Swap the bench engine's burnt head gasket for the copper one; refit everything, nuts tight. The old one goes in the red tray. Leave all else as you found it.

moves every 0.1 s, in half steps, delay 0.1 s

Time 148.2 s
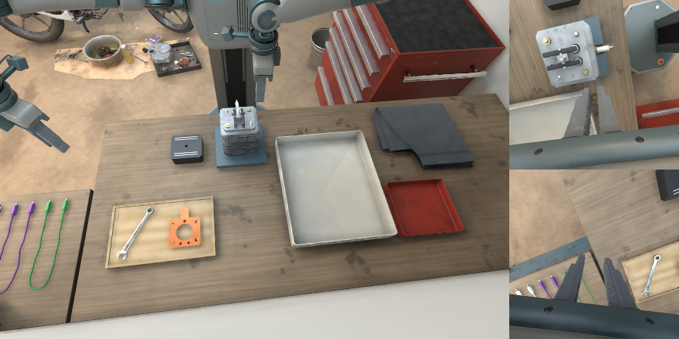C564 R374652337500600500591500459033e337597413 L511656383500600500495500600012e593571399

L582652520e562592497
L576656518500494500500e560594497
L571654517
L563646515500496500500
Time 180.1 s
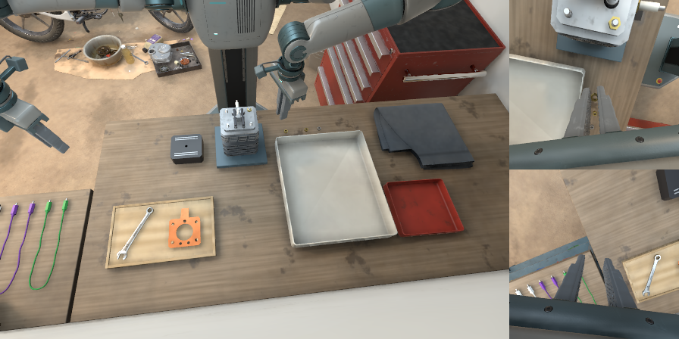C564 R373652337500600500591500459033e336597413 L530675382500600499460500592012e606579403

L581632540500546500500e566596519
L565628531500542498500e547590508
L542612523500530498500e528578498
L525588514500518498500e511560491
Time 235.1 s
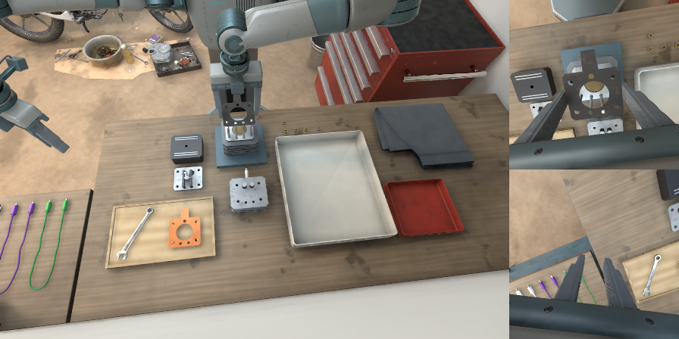C564 R373653337500600500591500459033e337598413 L493659372500600500599500511095e576579387

hold
hold
L512488499500496500500
L529478492500492502500
L566474477498482502500
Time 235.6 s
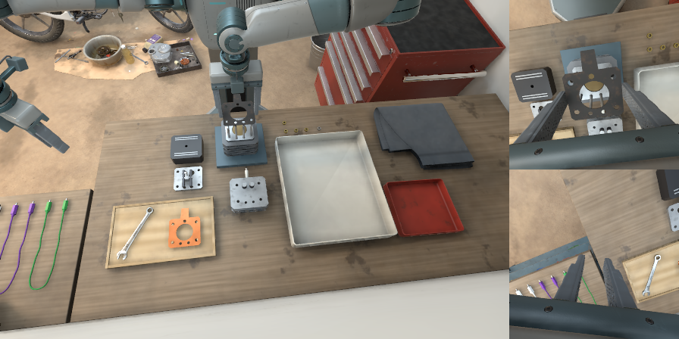C564 R373653337500600500591500459033e337597413 L493659372500600500599500511095e576579387

L605478462498470502500e589500535
L639486449498460500500e606506544
L656494444500456500500e614514551
L662504442498454500500e610526552
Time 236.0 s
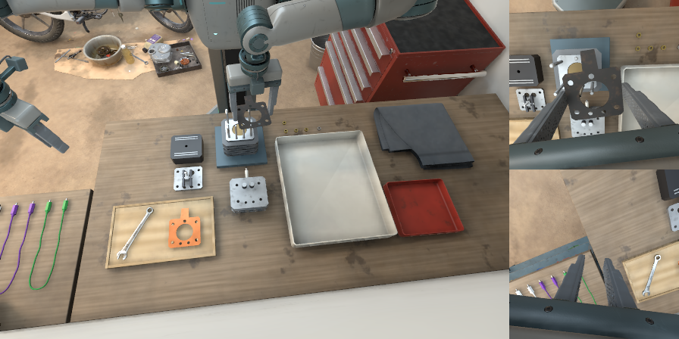C564 R373652337500600500591500459033e337597413 L507655366499600500597501525095e588578392

L662516440498452500500e602530552
L662528440498452500500e594536551
L662536440498452500500
L662542442498452500500
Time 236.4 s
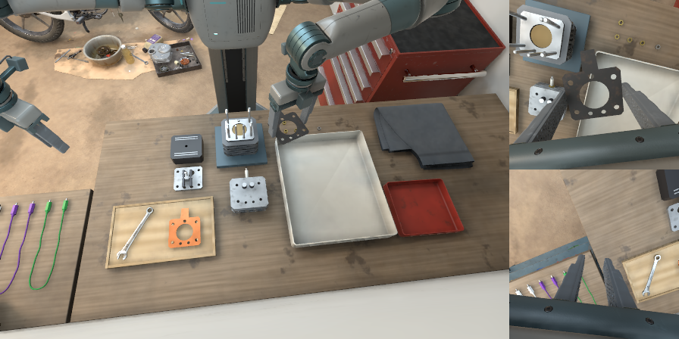C564 R373653337500600500591500459033e336597413 L532657356499600499587502549095e606583401

L660546442498452498500
L660546442498452498500e557542536
L660546442498452498500e549538532
L660546442498452500500e542540529
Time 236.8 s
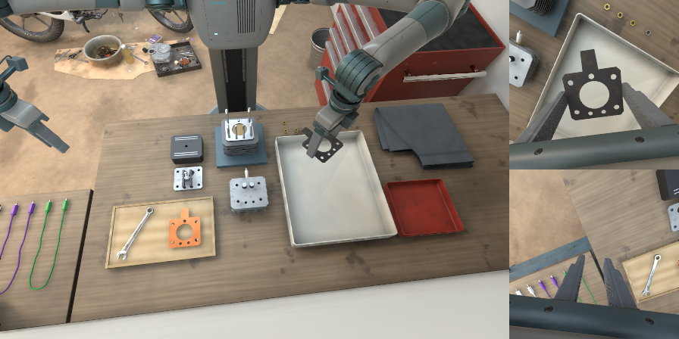C564 R373652337500600500591500459033e336598413 L558665346499600498571502571095e618590409

L660546442498452500500e534540522
L660546440496452498500e525540514
L660546440496452498500e516538505
L660546440496452498500e508538495
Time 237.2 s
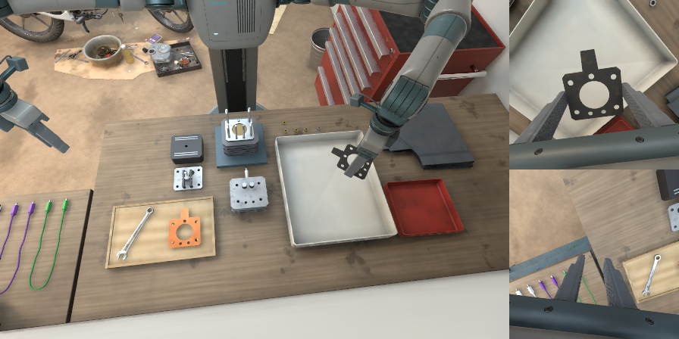C564 R373652337500600500591500459033e336597413 L584672336499600498549503587095e625597413

L660546440498452498500
L660544440498452498500
L658544440498452496500
L650542442496454496500
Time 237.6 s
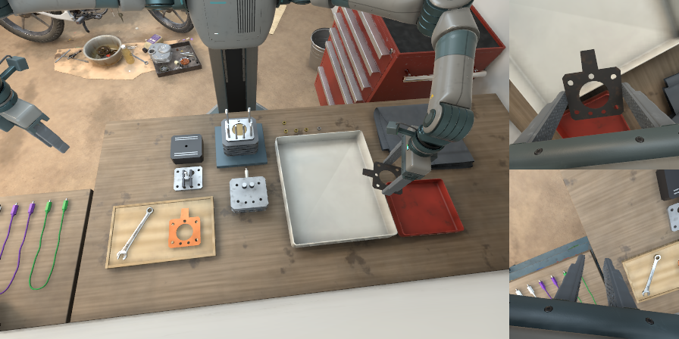C564 R374652337500600500591500459033e336597413 L610680326500600497524503597095e626603412

L640540447496458496500
L619534455496464496500
L593526463498472498500
L560514475498482498500
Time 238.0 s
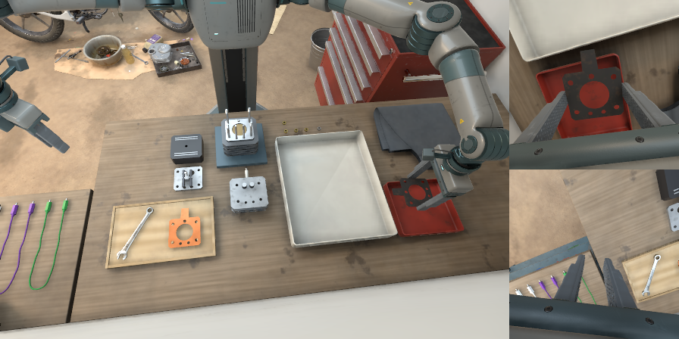C564 R374652337500600500591500459033e336597413 L631687319501600496502504600095e620611405

L529506488498490498500
hold
hold
hold
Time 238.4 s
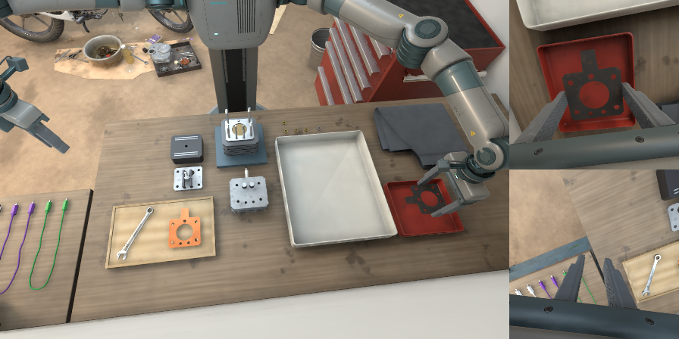C564 R374653337500600500591500459033e336597413 L642690314502600496491504599095e615615399

hold
hold
hold
L496496502
L494496502
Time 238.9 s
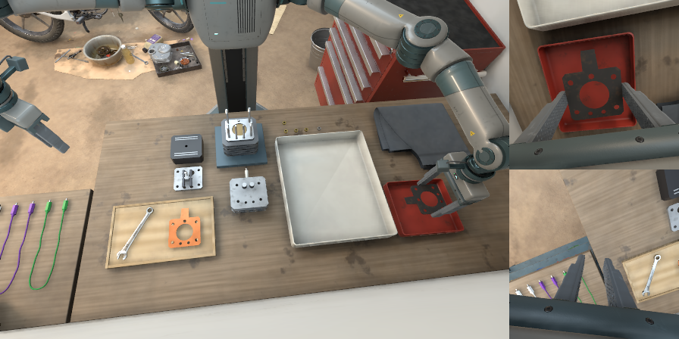C564 R374652337500600500591500459033e336597413 L641690314503600495491505599095e615615399

hold
hold
hold
L500500504
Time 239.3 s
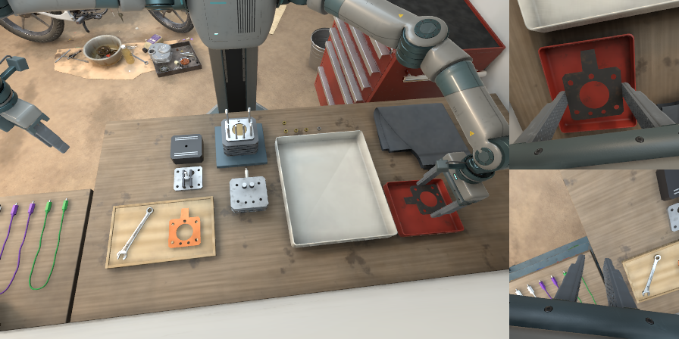C564 R374652337500600500591500459033e336597413 L641689314503600495491505599095e615615399

L502510504
L504522502
L504544502500502500500
L506560502
L504564502
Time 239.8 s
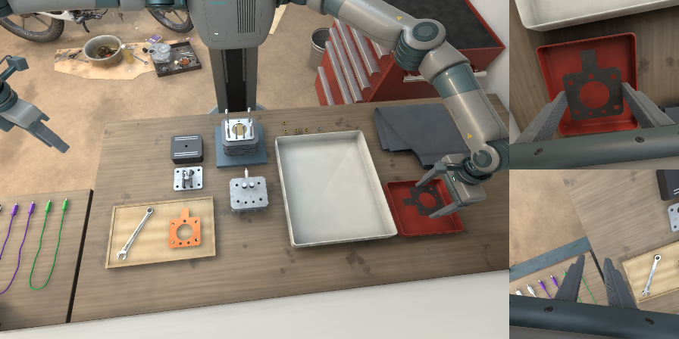C564 R374652337500600500591500459033e336597413 L641693314502600496491505600095e614617398

L502558502
L500540504
L498526504
hold
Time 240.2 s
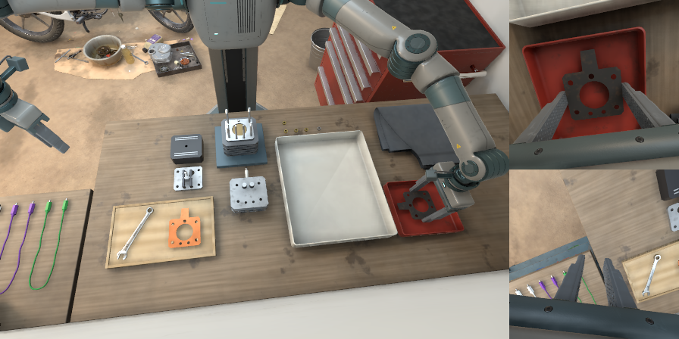C564 R374652337500600500591500459033e336597413 L642703313502600496492504600095e612624397

hold
hold
hold
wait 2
L500498506
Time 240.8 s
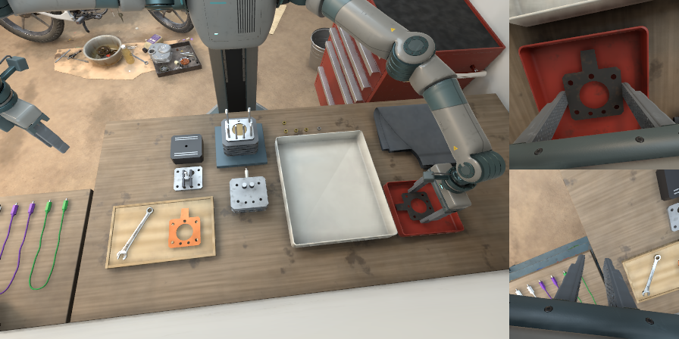C564 R374652337500600500591500459033e336597413 L642704313502600496492505600095e612625396

hold
hold
L500498506
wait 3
R519506493500496500500 L500498504500500500516
R541516479500492500500e525488466 L500496504
R577532458500486500500e546480440 L498484504
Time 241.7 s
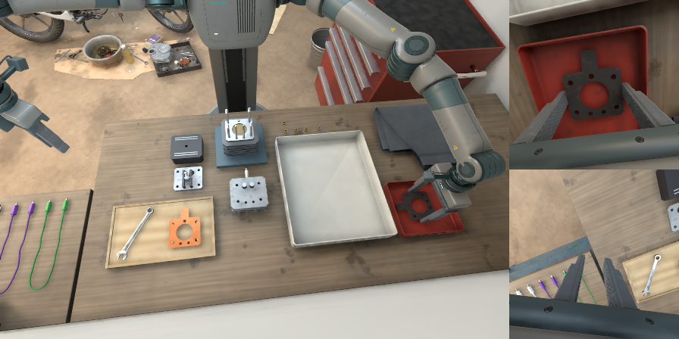C564 R374653337500600500591500459033e337597413 L642704314502600496492505600107e612625397

R606544440500480500540 L496468504
R629554426500474500540 L487438513500508500500
R637558423498472500540 L474416524500516500500
R635558426498474500540 L449404540500528500500e559420562
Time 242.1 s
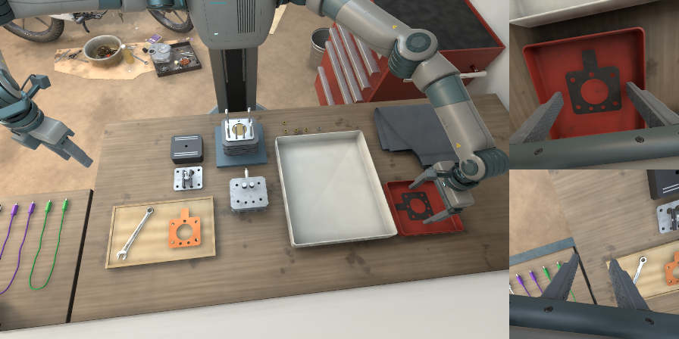C564 R388659328500600501595500468069e345595401 L642700314503600496493504600111e614622398

R629554430498476498533 L430406557500538502517e561418568
R627554428498476498500 L409412571502548502500e558428572
R631558424498474498500 L394418582504556502500e549438568
R638560419498472500500 L382420589504560502500
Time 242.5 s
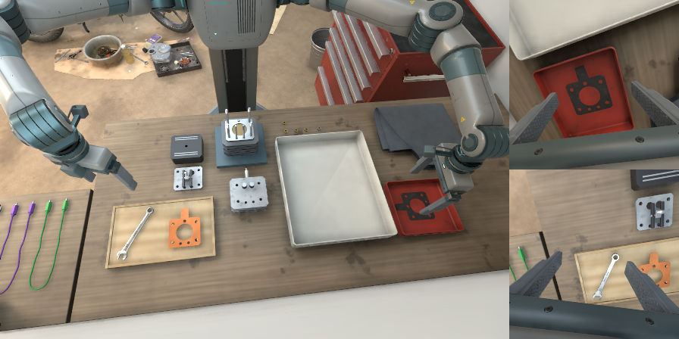C564 R410669316500600501598500482111e361596386 L632686321502600495511505599128e624608409

R642562417498472500500 L377420592504562502500
R642562419498472500500 L375418594504564502500
R638562421498472498500 L375418594504564502500
R621554431498476498500e644548441 L375416594506564502500
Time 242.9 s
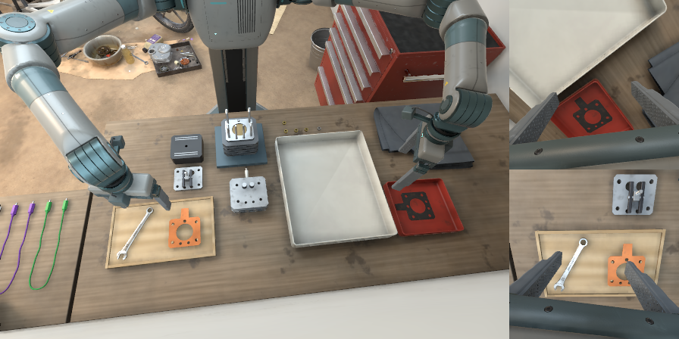C564 R432679302500600501600500497111e382601371 L613673335501600496544503590128e632600421

R596542445498480498500 L375418594506564502500
R561526463 L377418594506564502500e495456514
R531512482 L379420591504562500500
R510502495496498500500 L392428582504554500500
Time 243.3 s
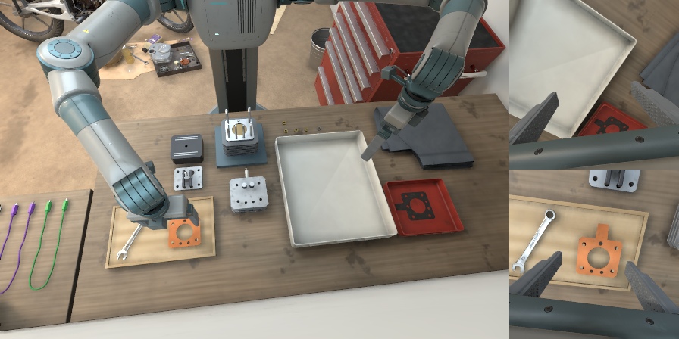C564 R450687292500600501600500510111e402608363 L594660349500600498573501569128e633594427

L413444565504544500500
L443462542504528500500
R498498500500500500500 L469480520
L487492509502506502500
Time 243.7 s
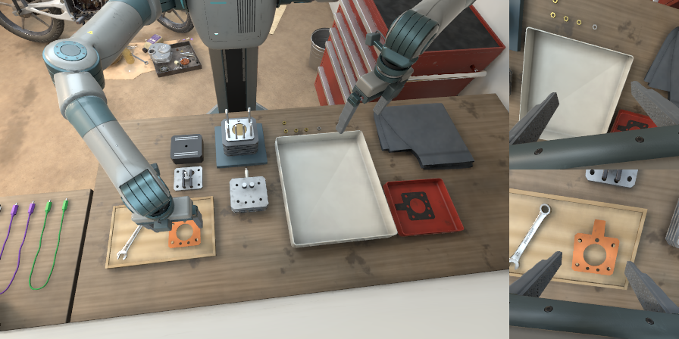C564 R451687292500600500599500511111e404608362 L579651361501600499588500548128e632588428

hold
hold
hold
hold
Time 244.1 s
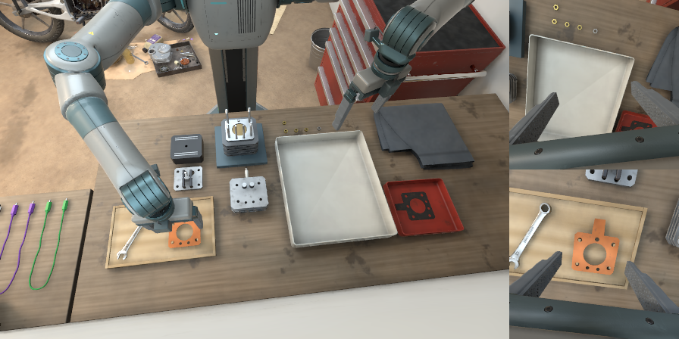C564 R451687291500600500599500511111e404608362 L578650362500600500589500545128e632588427

hold
R496500502 L498498500
R494500502 L496498498
hold
hold
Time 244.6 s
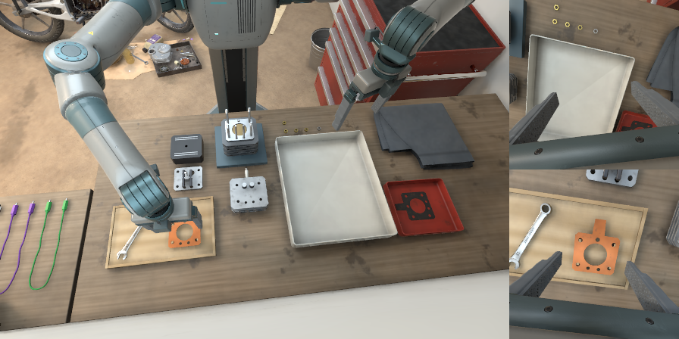C564 R451687291500600500599500510111e404608362 L577650361500600500589500545128e632588427

hold
hold
R502510502
R504528502
R504558502
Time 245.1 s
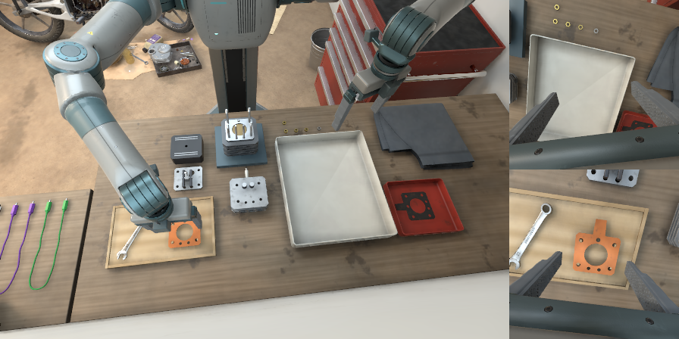C564 R451688291500600500599500510111e404608362 L577650361500600500589500545128e631588427

R502578502
R500574500
R500554500
R500528502
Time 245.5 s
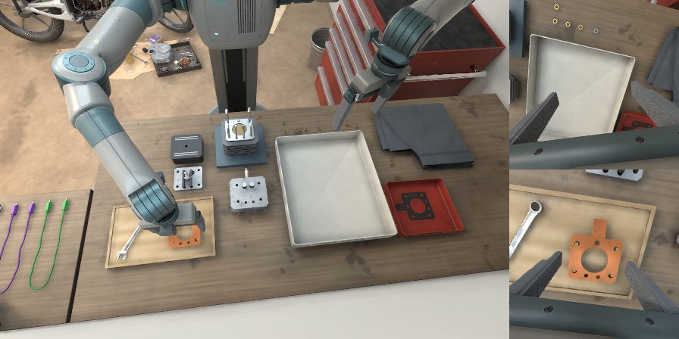C564 R452698291500600500599500511111e405614361 L577650361500600500589500545128e631588427

hold
hold
hold
hold
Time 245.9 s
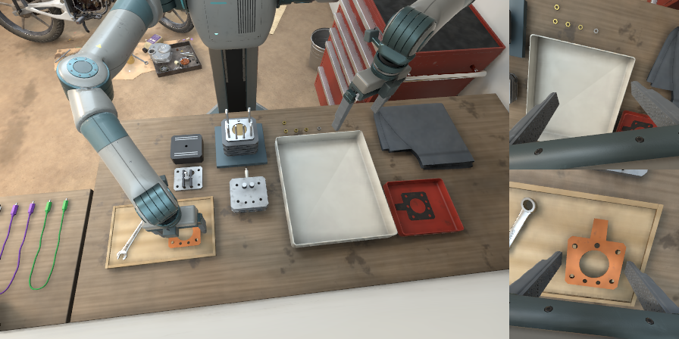C564 R452702291500600500599500511111e405616361 L577650361500600500589500545128e631588427

R498498502500500500479
hold
R498498502
hold
R498498502500498500494
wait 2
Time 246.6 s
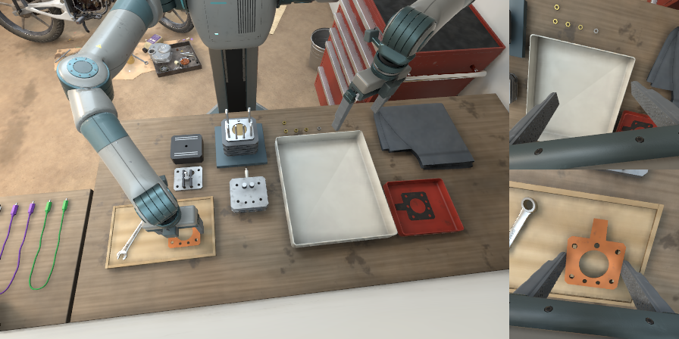C564 R452702291500600500599500511095e405617361 L577650361500600500589500545128e631588427

hold
R500486504
R503472510
R512446529
R524424554
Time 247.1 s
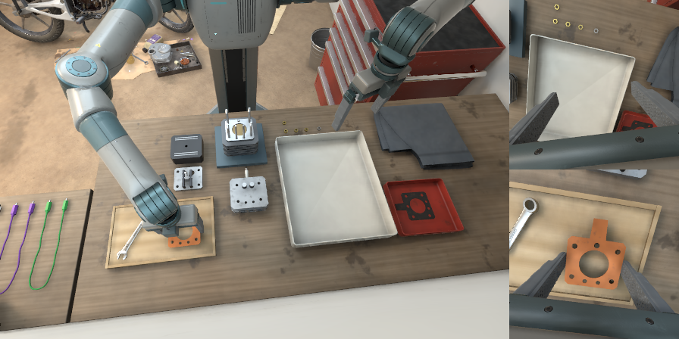C564 R452700292500600500599500511095e405616361 L577650361500600500589500545128e631588427

R538406583e467428517
R550394603e469418520
R557392616
R559392622
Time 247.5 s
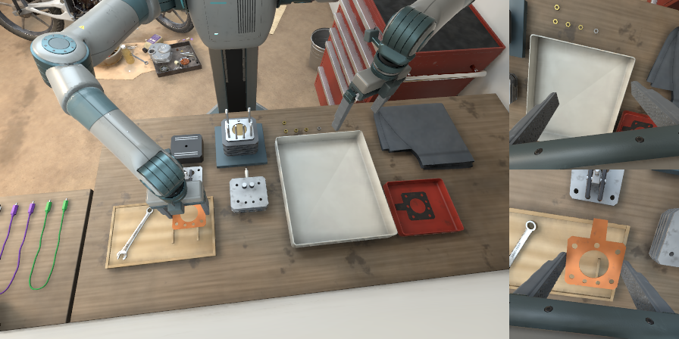C564 R458686304500600499599500511095e399605364 L577650361500600500589500545128e632587427

R560392624502502500500
R560392626
R560394626e504424524
R562400628e512426523
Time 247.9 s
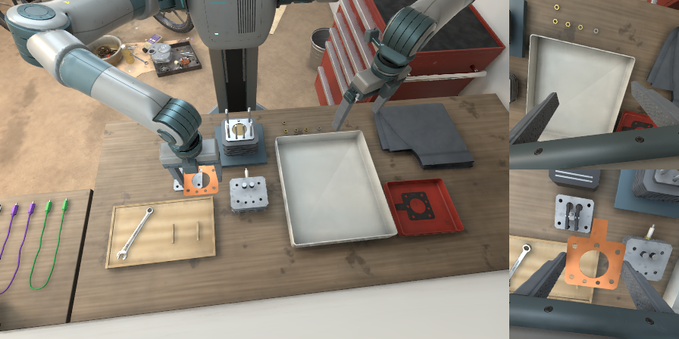C564 R467671321500600499599500511095e396592368 L577650361500600500589500545128e631588427

R566418633e520432521
R569440639e529444516
R573464647e537452511
R574484651e547460506
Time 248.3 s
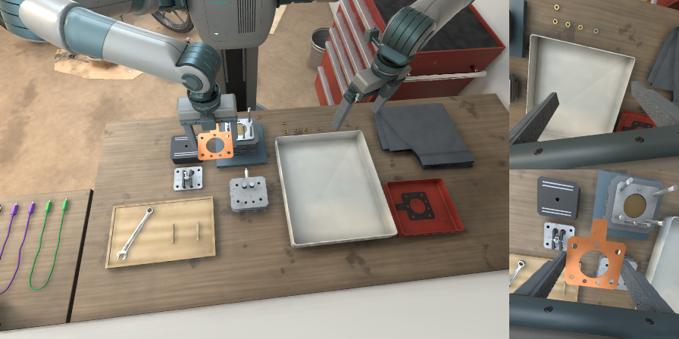C564 R479656345500600499599500510095e398580372 L577650361500600500589500545128e631588427

R571502643e554468502 L498496502
R562514628
R545524593
R526526558
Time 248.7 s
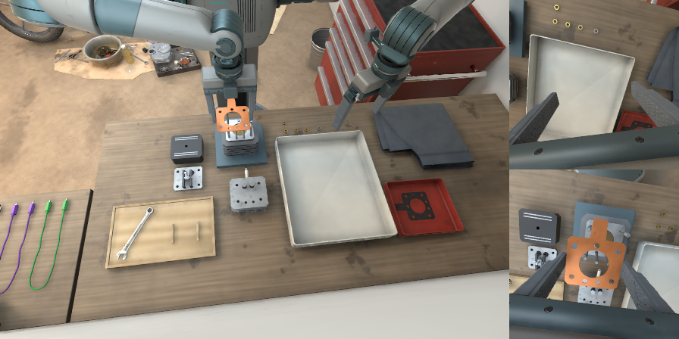C564 R490656366499600499599501510095e406573373 L577650361500600500589500545128e631588427

R512520529
hold
hold
hold
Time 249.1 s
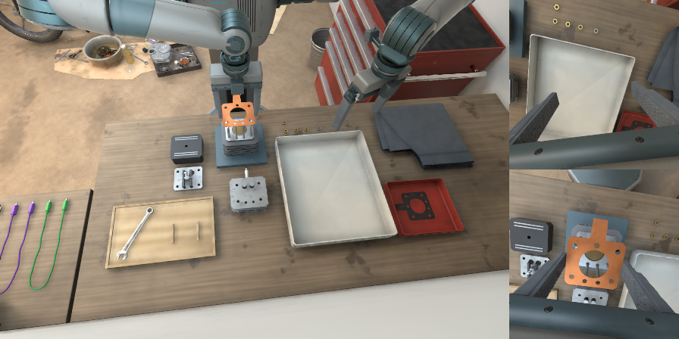C564 R493660371500600500599500511095e410574372 L577650361500600500589500545128e631588427

hold
R498502502
R498506502
R496512502
R496514502
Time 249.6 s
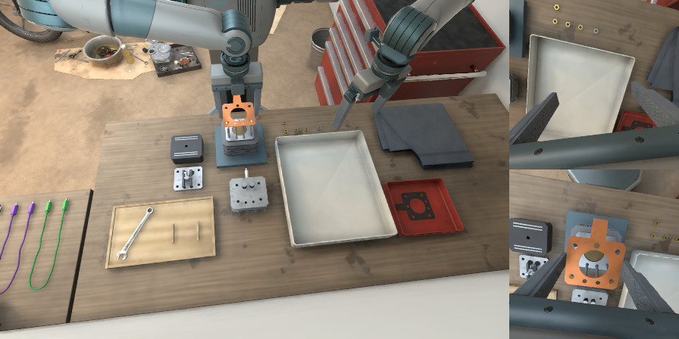C564 R493660372500600500599500511095e410574372 L577650361500600500589500545128e631588427

R498514502
R498510502
R498506502
hold
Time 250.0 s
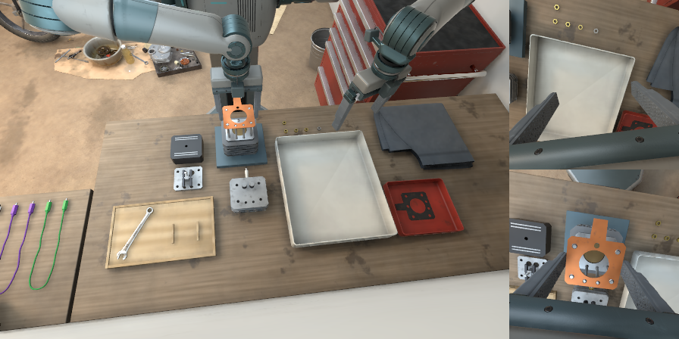C564 R493663372500600500599500510095e410575371 L577650361500600500589500545128e631588427

hold
hold
R498502502
R498506502
R498518502
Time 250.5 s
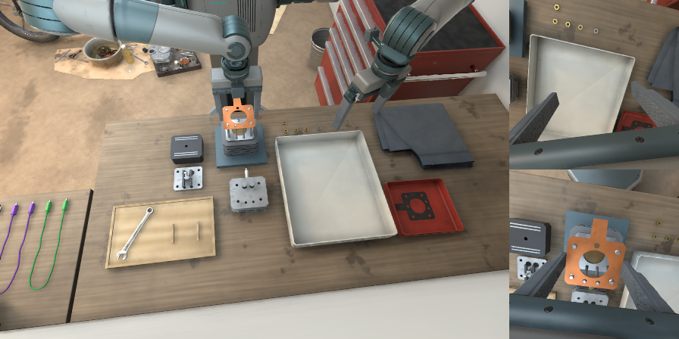C564 R493663372500600500599500511095e410576371 L577650361500600500589500545128e631588427

R498532502
R498546502e507524487
R498554502e509528485
R496554502e507530485
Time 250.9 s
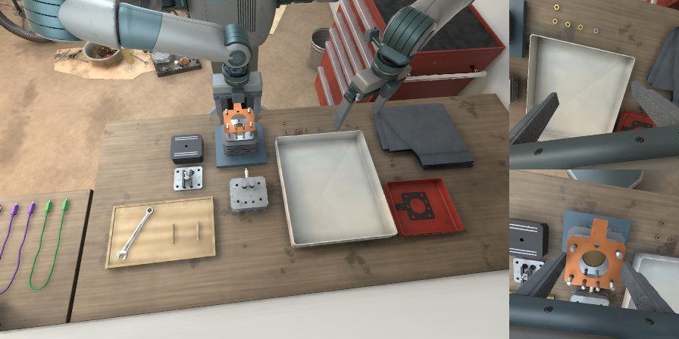C564 R493669372500600500599500511095e411578370 L577650361500600500589500545128e631588427

R498550502e507530485
R498542502e509524489
R498532502e505520492
R498522502
